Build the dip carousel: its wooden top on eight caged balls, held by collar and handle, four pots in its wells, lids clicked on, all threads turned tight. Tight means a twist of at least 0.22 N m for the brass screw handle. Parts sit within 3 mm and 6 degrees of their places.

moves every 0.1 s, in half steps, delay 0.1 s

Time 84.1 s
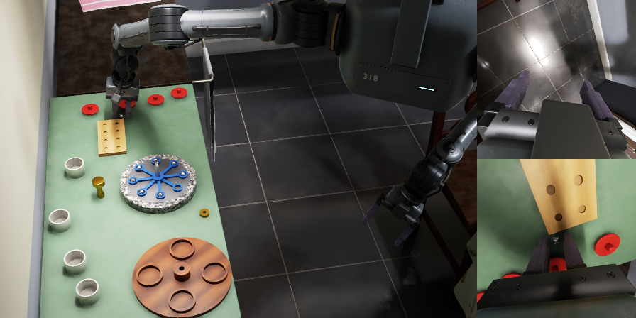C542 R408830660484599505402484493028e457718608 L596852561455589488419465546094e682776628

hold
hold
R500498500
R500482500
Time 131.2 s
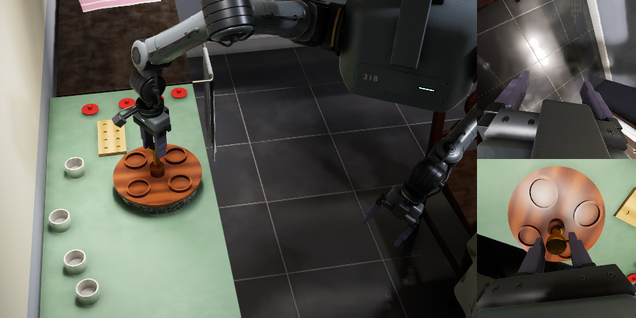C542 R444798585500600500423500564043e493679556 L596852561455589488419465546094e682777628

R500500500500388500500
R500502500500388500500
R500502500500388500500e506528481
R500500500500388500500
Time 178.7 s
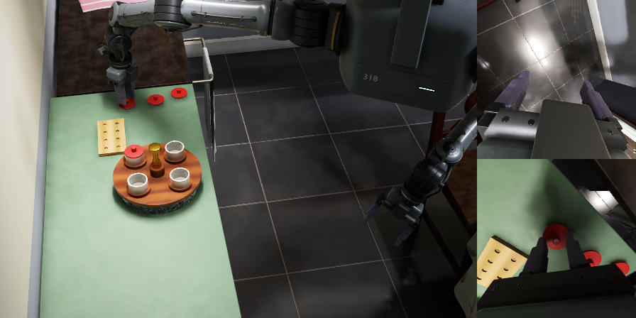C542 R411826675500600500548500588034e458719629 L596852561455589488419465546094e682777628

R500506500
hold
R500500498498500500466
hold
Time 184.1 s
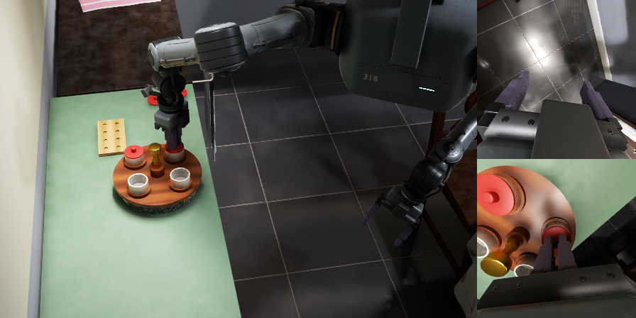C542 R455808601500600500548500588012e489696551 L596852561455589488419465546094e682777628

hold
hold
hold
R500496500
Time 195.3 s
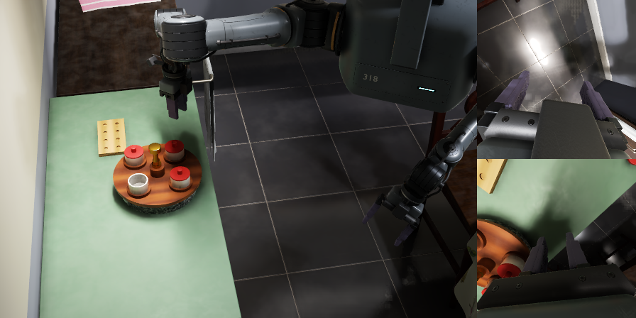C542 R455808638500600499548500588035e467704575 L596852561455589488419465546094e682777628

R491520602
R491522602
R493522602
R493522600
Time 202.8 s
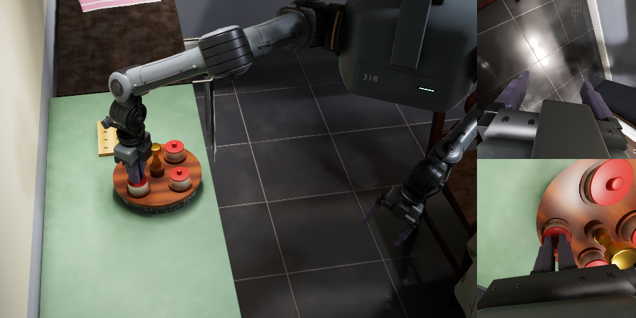C542 R433808569500600500548500588012e492697548 L596852561455589488419465546094e682777628

hold
R500500500
hold
R498500502500502500500
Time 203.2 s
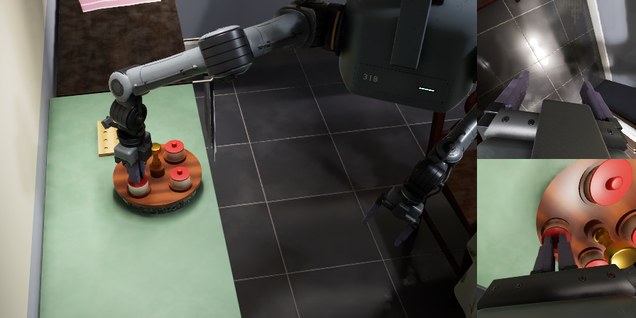C542 R433808569500600500548500588012e492697548 L596851561455589488419465546094e682777628

R498500502500504500500
R498500502500504500500
R500500500500502500522
hold
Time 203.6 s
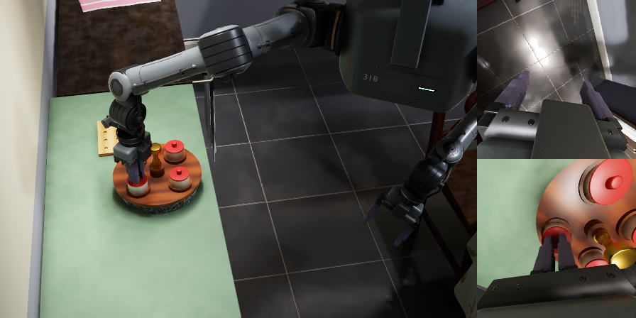C542 R432808569500600500550500586012e491696549 L596852561455589488419465546094e682777628

hold
hold
hold
hold
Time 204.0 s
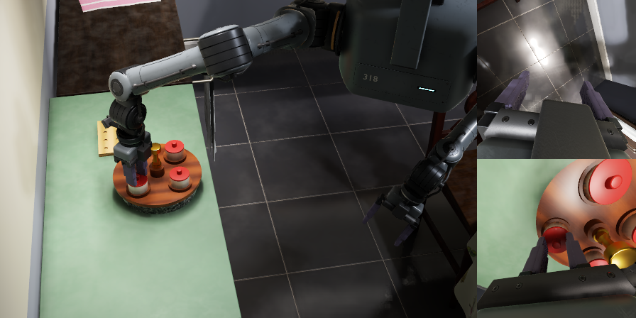C542 R433808569500600500550500586034e491696549 L596852561455589488419465546094e682777628

R500496500
R500482500
R498466500
R495442493
R490426485
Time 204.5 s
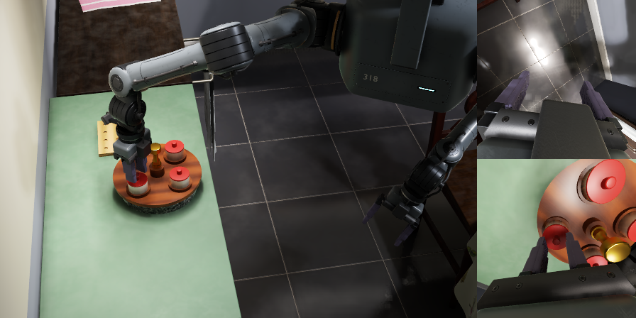C542 R432804569500600500550500586034e492694549 L596852561455589488419465546094e682777628

R481422474
R477430467
R479448472
R484466478
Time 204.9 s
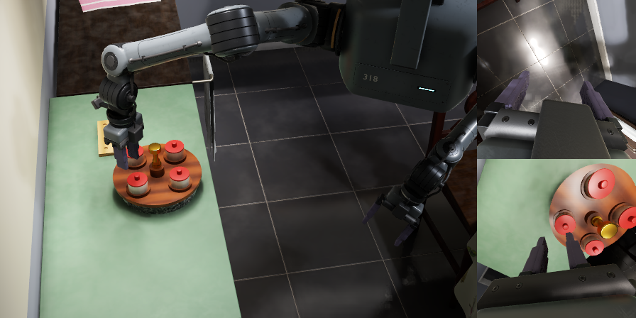C542 R429787564500600500550500586034e495685551 L596852561455589488419465546094e682777628

R493484489
R498494498
R500500500
hold
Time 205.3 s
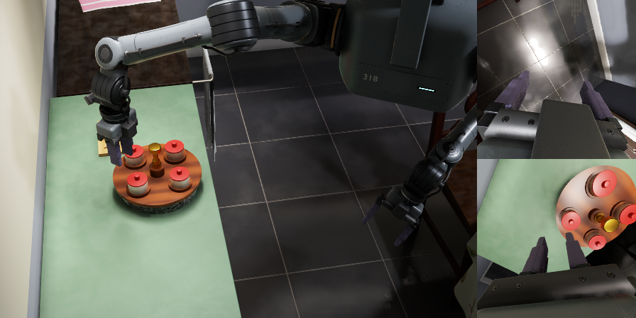C542 R427783561500600500550500586034e495682552 L596852561455589488419465546094e682777628

hold
hold
hold
hold
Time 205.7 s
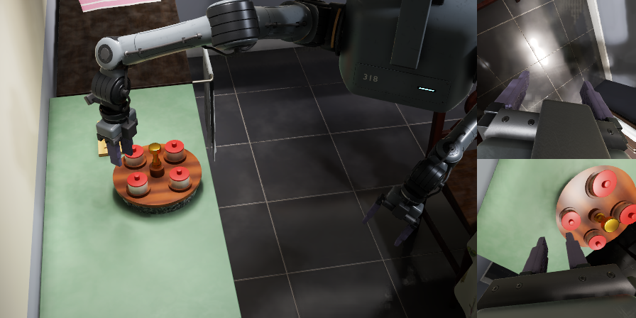C542 R427783561500600500550500586034e495682552 L596852561455589488419465546094e682777628

hold
hold
hold
hold
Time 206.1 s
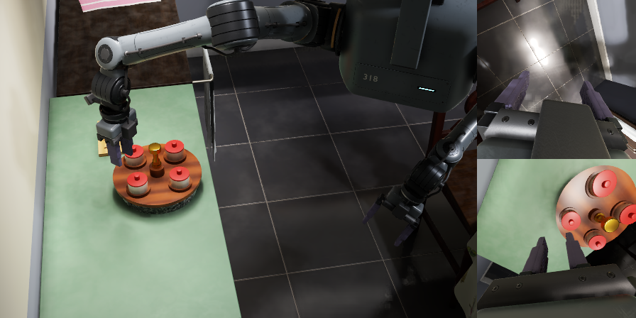C542 R427783561500600500550500586034e495682552 L596852561455589488419465546094e682777628

done
